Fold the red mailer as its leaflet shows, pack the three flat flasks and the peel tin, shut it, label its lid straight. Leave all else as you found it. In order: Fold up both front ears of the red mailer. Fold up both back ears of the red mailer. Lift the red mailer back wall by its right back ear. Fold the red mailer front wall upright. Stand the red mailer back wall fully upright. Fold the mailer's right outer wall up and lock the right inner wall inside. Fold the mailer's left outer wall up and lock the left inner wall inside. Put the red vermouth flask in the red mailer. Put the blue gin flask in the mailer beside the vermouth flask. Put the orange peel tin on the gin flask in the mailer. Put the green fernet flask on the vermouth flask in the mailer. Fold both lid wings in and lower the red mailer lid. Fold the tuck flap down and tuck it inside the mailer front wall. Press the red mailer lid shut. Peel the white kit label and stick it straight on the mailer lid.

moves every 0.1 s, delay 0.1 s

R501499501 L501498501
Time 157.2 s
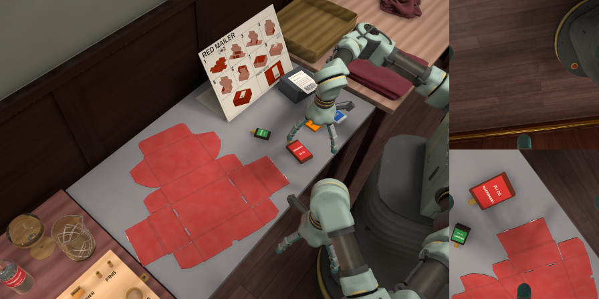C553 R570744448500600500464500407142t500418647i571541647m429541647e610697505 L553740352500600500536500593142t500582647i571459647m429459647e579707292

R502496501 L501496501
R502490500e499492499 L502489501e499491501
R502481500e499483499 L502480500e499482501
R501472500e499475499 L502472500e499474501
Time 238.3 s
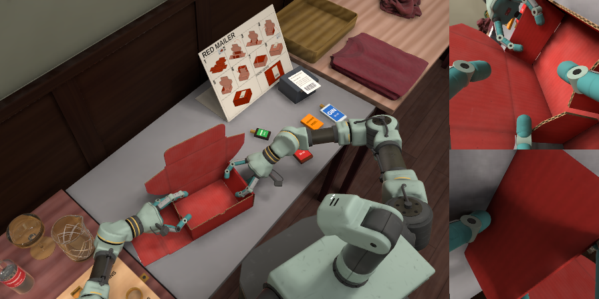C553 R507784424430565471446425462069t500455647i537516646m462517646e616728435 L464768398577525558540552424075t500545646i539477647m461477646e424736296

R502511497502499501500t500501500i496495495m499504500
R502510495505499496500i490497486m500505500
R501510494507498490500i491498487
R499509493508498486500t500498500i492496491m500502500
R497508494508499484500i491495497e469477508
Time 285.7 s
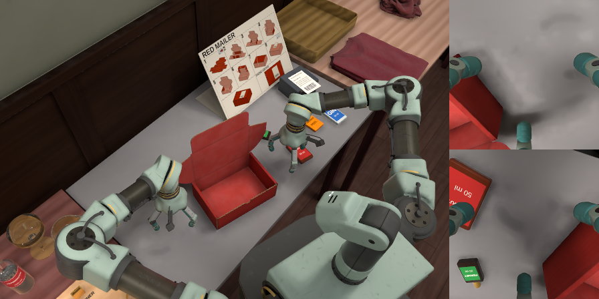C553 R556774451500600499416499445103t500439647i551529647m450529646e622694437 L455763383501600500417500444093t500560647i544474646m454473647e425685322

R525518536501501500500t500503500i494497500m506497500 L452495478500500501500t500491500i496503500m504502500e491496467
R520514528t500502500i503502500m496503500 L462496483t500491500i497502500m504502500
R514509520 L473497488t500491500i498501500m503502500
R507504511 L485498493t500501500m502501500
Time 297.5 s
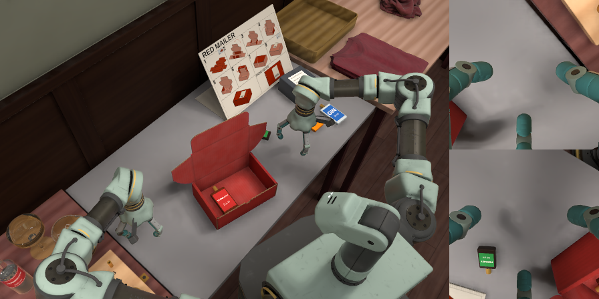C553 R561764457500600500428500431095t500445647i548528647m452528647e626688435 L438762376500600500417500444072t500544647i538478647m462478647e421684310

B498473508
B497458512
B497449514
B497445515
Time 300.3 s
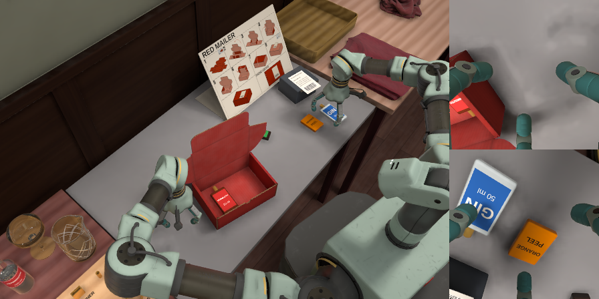C553 R601778503500600500425500433102t500441647i551530647m449530647e650698458 L464762385500600500421500438072t500544647i538478647m462478647e452684317

R513507518501502500500
R507503509501501500500
hold
hold
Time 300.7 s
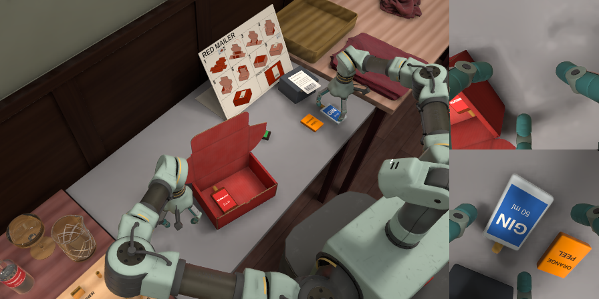C553 R606781510500600500424500435102t500441647i551530647m449530647e649700458 L464762385500600500421500438072t500544647i538478647m462478647e452684317

hold
R500502499
R499507499
R498513499
R497516499
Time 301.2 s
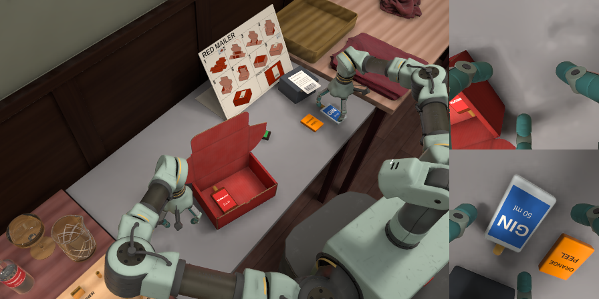C553 R605783510500600500424500435102t500441647i551530647m449530647e648702458 L464762385500600500421500438072t500544647i538478647m462478647e452684317

R498518499
R499516499
R500513498
R500508498
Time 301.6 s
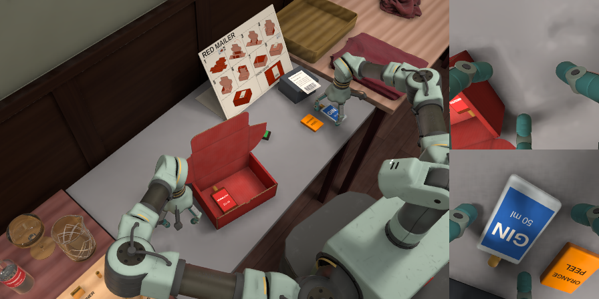C553 R605790510500600500424500435102t500441647i551530647m449530647e646706458 L464762385500600500421500438072t500544647i538478647m462478647e452684317

R500504498
hold
hold
hold
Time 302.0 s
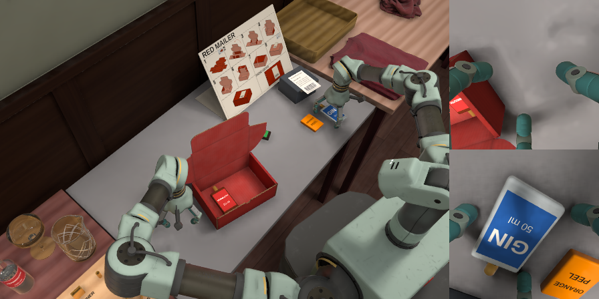C553 R605792510500600500424500435102t500441647i551530647m449530647e646706458 L464762385500600500421500438072t500544647i538478647m462478647e452684317

Rt500511500i493496500m506496500
Rt500514500i490494500m509494500
Ri490494500m509494500
Ri490494500m510494500
Rt500491500i490494500m510494500
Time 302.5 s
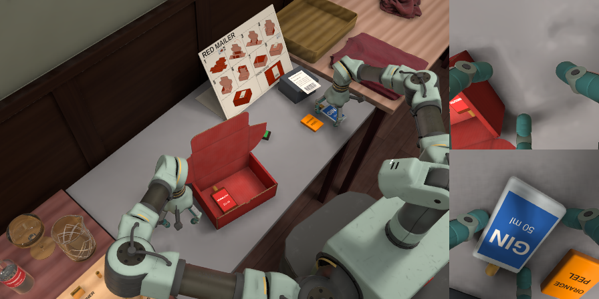C553 R605792510500600500424500435080t500453647i542524647m458524647e646706459 L464762385500600500421500438072t500544647i538478647m462478647e452684317

Rt500500499i499499500m501500500
Rt500508499i497497499m503498499
Rt500517498i489494497m511494497
Rt500517498i484490496m516490496
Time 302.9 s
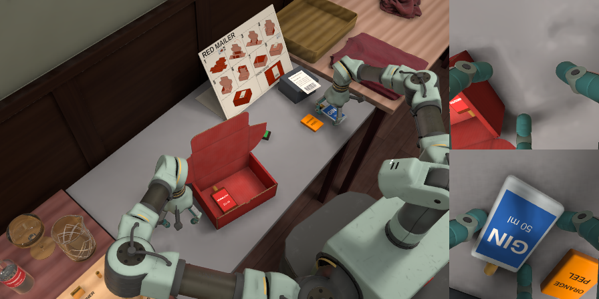C553 R605792510500600500424500435071t500453647i535523646m465523646e646706458 L464762385500600500421500438072t500544647i538478647m462478647e452684317

hold
R501497499t500518497i487488496m512488496
R501496499i490487497m508489497
R501491499i491487497m508488497
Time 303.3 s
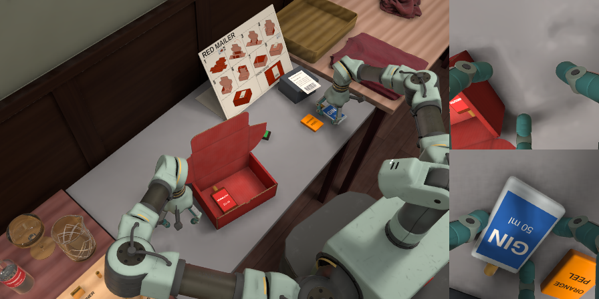C553 R605791510500600500424500435065t500453647i530522646m469522646e646706458 L464762385500600500421500438072t500544647i538478647m462478647e452684317

R500485499
R500478499i492486497m507488498
R500473498
R500473498
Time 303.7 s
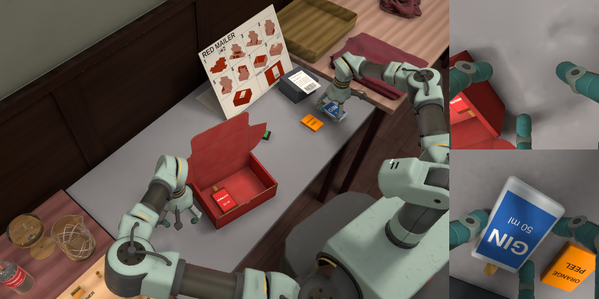C553 R605785510500600500424500435065t500453647i531521646m469521646e648703458 L464762385500600500421500438072t500544647i538478647m462478647e452684317

R500477498i493486497m506488497
R500485499
R501492499
Rm505488497
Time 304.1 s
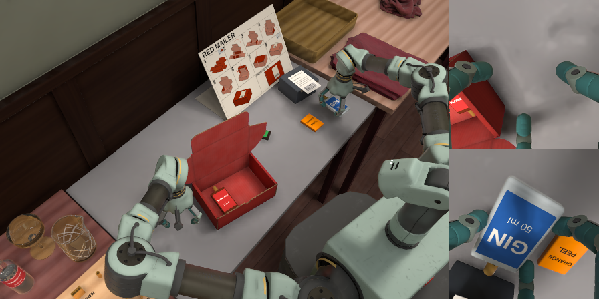C553 R605779510500600500424500435065t500453647i531521646m469521646e648700458 L464762385500600500421500438072t500544647i538478647m462478647e452684317

hold
Ri494486497m504487498
hold
R498497495
R493496489500499501500
R485495480i495485497m503488498e500493499
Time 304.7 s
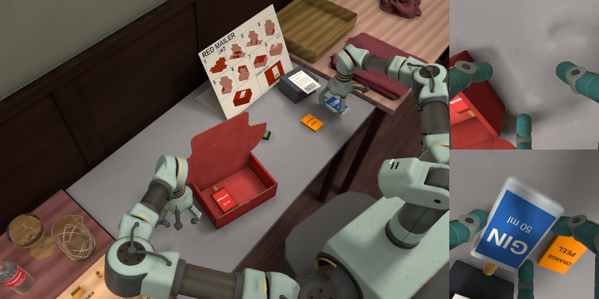C553 R604779509500600500424500435065t500452647i531521646m469521646e649699458 L464762385500600500421500438072t500544647i538478647m462478647e452684317

R477493470501500500500
R470491461501502500500
R465490455500504500500
R463490452499505500500
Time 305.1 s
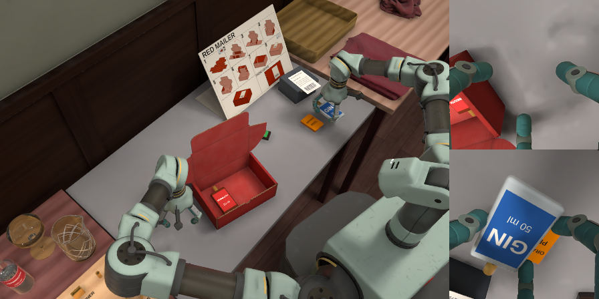C553 R592776495500600501422500437065t500452647i531520646m469520646e650696458 L464762385500600500421500438072t500544647i538478647m462478647e452684318

R462490452499505500500i496486497m502487498
R463490452500505500500
R462490452500505501500
R463490452500506500500
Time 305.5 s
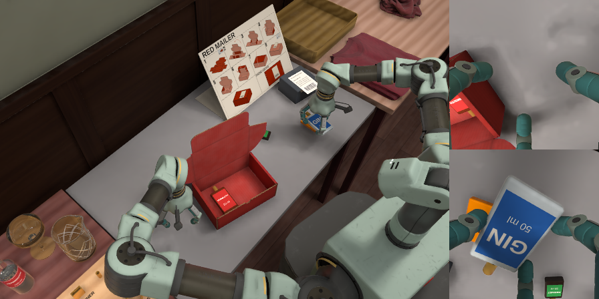C553 R579774479500600501419500442065t500452647i531520646m469520646e644694459 L464762385500600500421500438072t500544647i538478647m462478647e452684318

R463490452500506500500
R463491452499506500500e466494502
R462491453499505501500
R463490453500505500500
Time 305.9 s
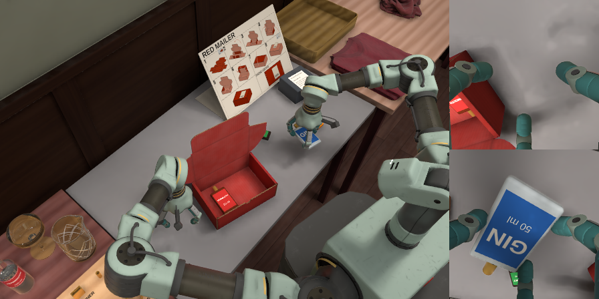C553 R565771462500600500414500448065t500452647i531520646m469520646e633692460 L464762385500600500421500438072t500544647i538478647m462478647e452685317

R463490453500505500500
R463491453500505500500
R462491454499505501500
R460491456
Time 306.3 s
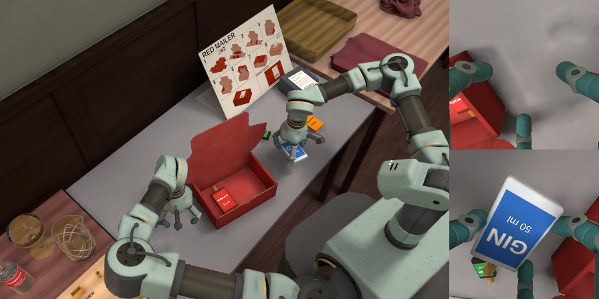C553 R550768445500600501411500454065t500452647i531520646m469520646e617691459 L464762385500600500421500438072t500544647i538478647m462478647e452685317

R458491459500500500500
R454492463500497500500
R451492467500495500500
R452496472500494500500
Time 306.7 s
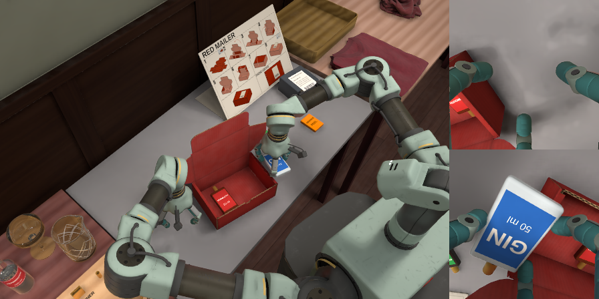C553 R530765430500600500413500451065t500452647i531520646m469520646e598691454 L464762385500600500421500438072t500544647i538478647m462478647e452685317

R456502476500494501500
R463511482500495501500
R471521489
R480529494
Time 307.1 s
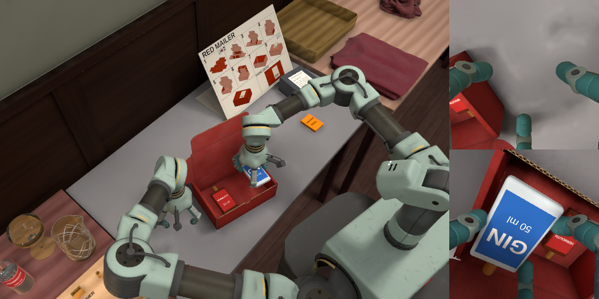C553 R517769424500600500415500447065t500452647i531520646m469520646e582694447 L464762384500600500421500438072t500544647i538478647m462478647e452685317

R488536497
R494537499
R499535500
R501529500e494520496
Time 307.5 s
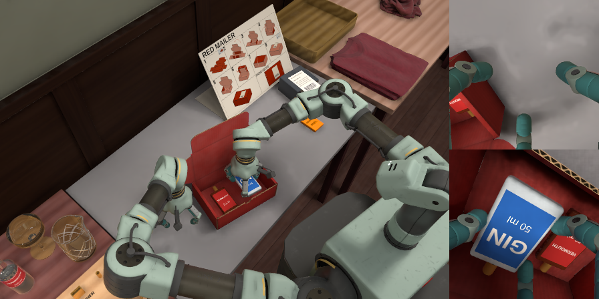C553 R513783423500600500416500446065t500452647i531520646m469520646e578704445 L464762385500600500421500438072t500544647i538478647m462478647e452685318

R501522500e495514496
R501515499
R501509500
R502505500
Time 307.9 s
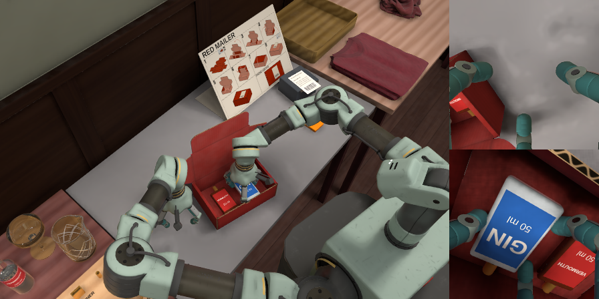C553 R513790423499600500416500446065t500452647i531520646m469520646e577708444 L464762385500600500421500439072t500544647i538478647m462478647e452684318

hold
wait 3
R502499501
R503499501
hold
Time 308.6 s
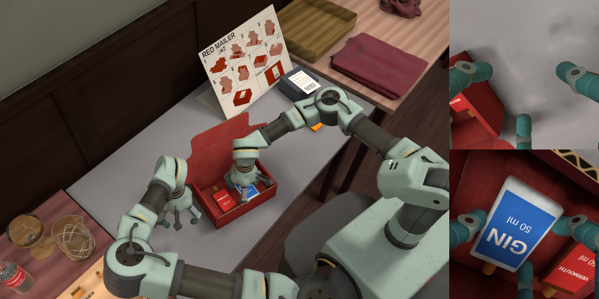C553 R513791424500600500416500447065t500452647i531520646m469520646e577708444 L464762385500600500421500438072t500544647i538478647m462478647e452684318

hold
hold
Rt500515497i495493498m502491498
Rt500505500i499496500m501497500
Rt500499500i501500500m499500500
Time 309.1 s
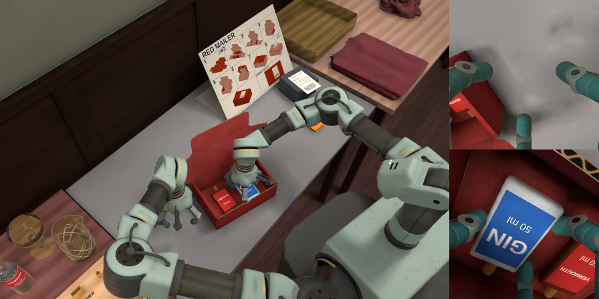C553 R514791424500600500416500447066t500452647i530521646m468520646e577708444 L464762385500600500421500438072t500544647i538478647m462478647e452684318

Rt500498500i503500500m498501500
Rt500497500i504501500m497501500
Rt500496500i504502500m496502500
Rt500489500i517507500m484508500
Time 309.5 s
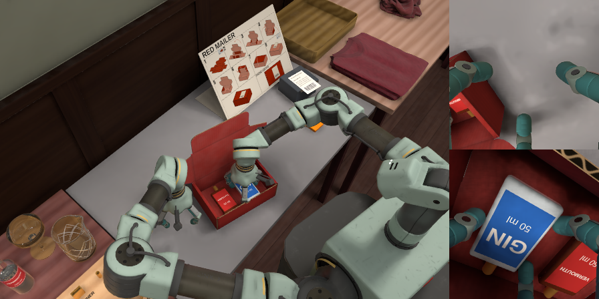C553 R514791424500600500416500446073t500448647i534522646m466522646e577708444 L464762385500600500421500438072t500544647i538478647m462478647e452684318

Rt500492499i515506500m486506500
Rt500497499i511504500
Rm496501500
R502497500t500501500
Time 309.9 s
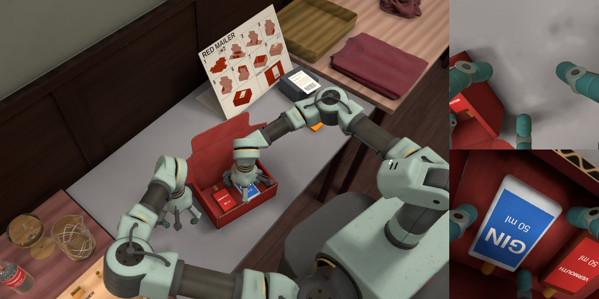C553 R514791424499600500416500446096t500442646i547528646m452528646e577709444 L464762385500600500421500438072t500544647i538478647m462478647e452684318

R502489500
R502479500
R504463500
R507452501500499500500
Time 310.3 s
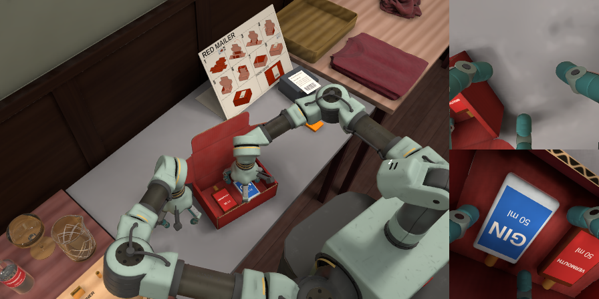C553 R514784424499600501415500447096t500442646i547528646m452528647e578704445 L464762385500600500421500438072t500544647i538478647m462478647e452684318

R515446504500497500500t500502500
R523451509500493500500
R534464519500486500500
R541478529500479500500
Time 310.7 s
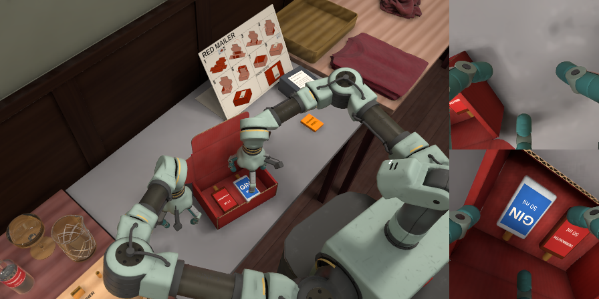C553 R523766428499600501423500437095t500444646i548528646m452528647e587691449 L464762384500600500421500438072t500544647i538478647m462478647e452684318

R547492539500472499500
R549499543500467499500
R550503546500465499500
R550504546500465500500
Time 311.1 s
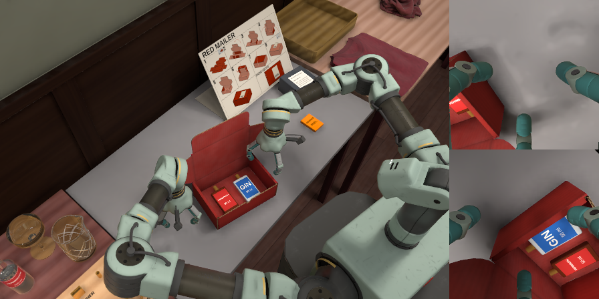C553 R539765442499600501450500413095t500444646i548528646m452528647e606688456 L464762385500600500421500438072t500544647i538478647m462478647e452684318

R549505547500465500500
R547506547500465500500
R544508549501466499500
R541511551501466499500
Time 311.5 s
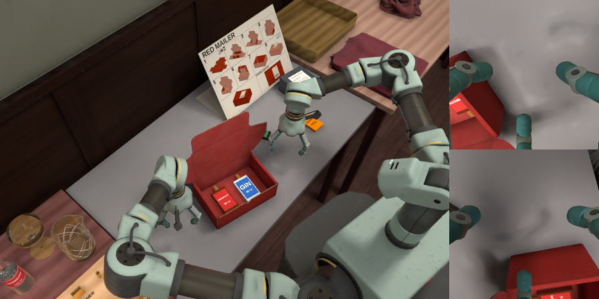C553 R557768460499600500492500400095t500444646i548528646m452528647e625688459 L464762385500600500421500438072t500544647i538478647m462478647e452684317

R538514554501467499500
R536515555500467500500
R535516555500468500500
R535516554501468500500
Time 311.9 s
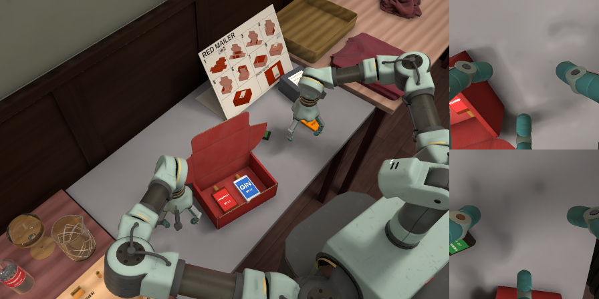C553 R570774480499600499533500406095t500444646i548528646m452528647e634691459 L464762385500600500421500438072t500544647i538478647m462478647e452684317

R533515552501469500500
R531514547501472500500
R524510537501478500500
R517507526501484500500
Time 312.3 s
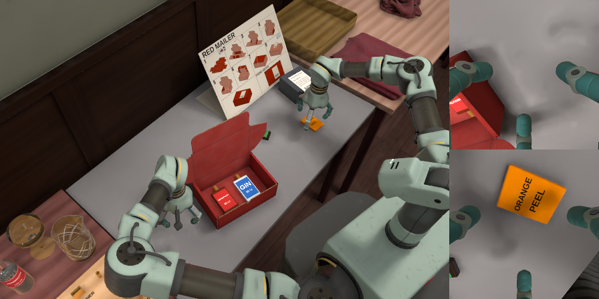C553 R582780498499600500564500423095t500444646i548528646m452528647e637696460 L464762385500600500421500438072t500544647i538478647m462478647e452684317

R509503513501491500500
R504500504
hold
hold
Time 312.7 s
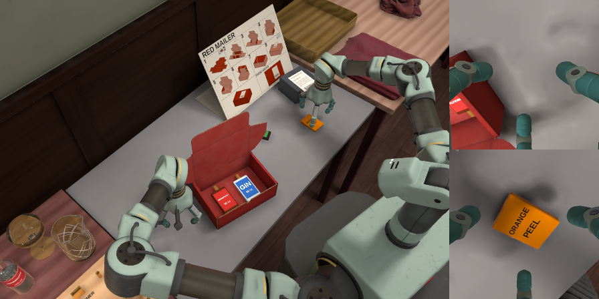C553 R585781502499600500570501429095t500444646i548528646m452528647e637697460 L464762385500600500421500438072t500544647i538478647m462478647e452684317

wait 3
R499498498
hold
R499498498
hold
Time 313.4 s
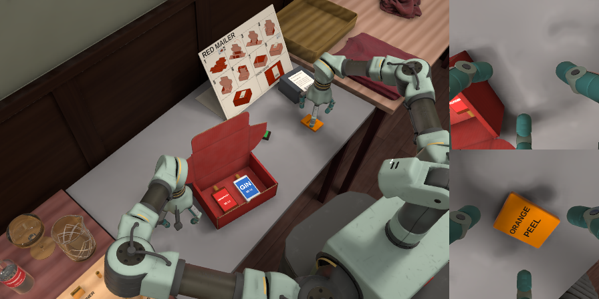C553 R584781502500600500570501429095t500444646i548528646m452528647e636697460 L464762385500600500421500438072t500544647i538478647m462478647e452684317

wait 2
R500503498t500501500i498499500m501499500
R500508498t500505500i493496500m507496500
R500514498t500503500i497498500m503498500
R500517498t500503500i495497500m505497500
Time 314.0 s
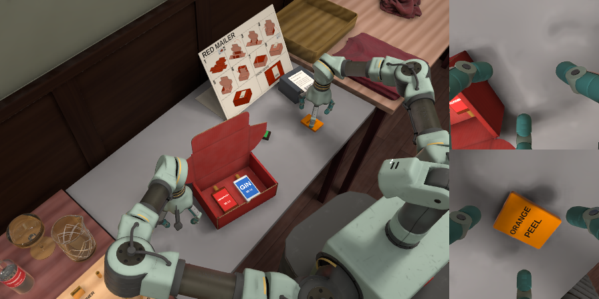C553 R584783502500600500570501429088t500447646i544526646m455526647e636698460 L464762385500600500421500438072t500544647i538478647m462478647e452684317

R500518498t500510499i489494499m511494499
R500517499500500500500t500501500i501500500m499500500
R501512499m497502500
R501509499
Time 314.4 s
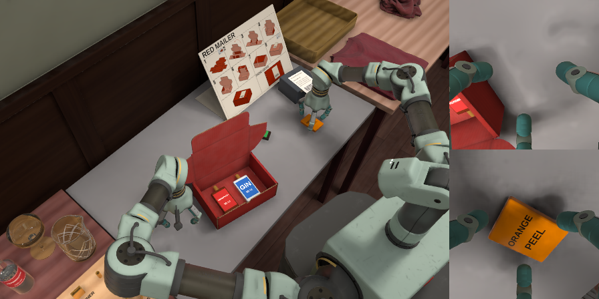C553 R584790502500600500570500429077t500452646i539523646m460523646e634703460 L464762385500600500421500438072t500544647i538478647m462478647e452684318

hold
hold
hold
Rt500504500i496498500m504498500
Rt500512500i489494500m510494500
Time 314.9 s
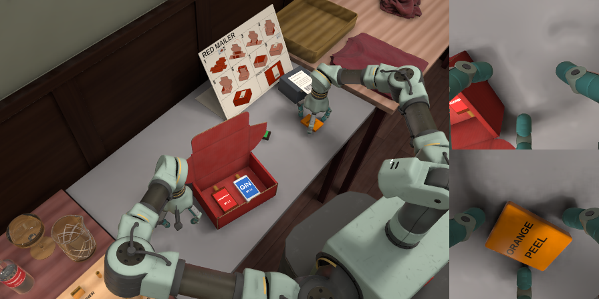C553 R584792502500600500570500429082t500451646i542524646m458525647e634703460 L464762385500600500421500438072t500544647i538478647m462478647e452684317

Rt500512500m510494500
Rt500512500i490494500m510494500
Rt500512500i490494500m510494500
Rt500501500i498499500m503498500
